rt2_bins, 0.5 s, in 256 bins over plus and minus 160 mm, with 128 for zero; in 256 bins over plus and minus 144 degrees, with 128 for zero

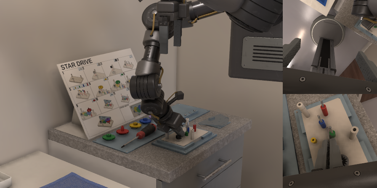R 358 -227 31, -29 -62 -73, -91 42 0, 3. L 315 39 394, 0 0 -100, 0 -100 0, 110. Camera -27 1119 593, 35 -89 -29, -93 -37 0

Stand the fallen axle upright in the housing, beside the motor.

0 128 129 138 128 128 128 255 128 128 128 128 128 128 0
